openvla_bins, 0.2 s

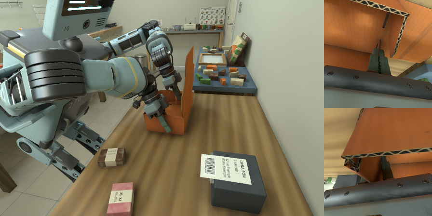R 26 74 671, 49 85 20, 26 -36 89, 16. L 84 -51 849, 43 82 37, 25 -50 83, 2. Base. Camera 438, -5 -86 -51

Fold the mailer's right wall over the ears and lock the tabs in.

128 130 129 128 128 128 20 128 128 128 128 128 128 0 128 128 128
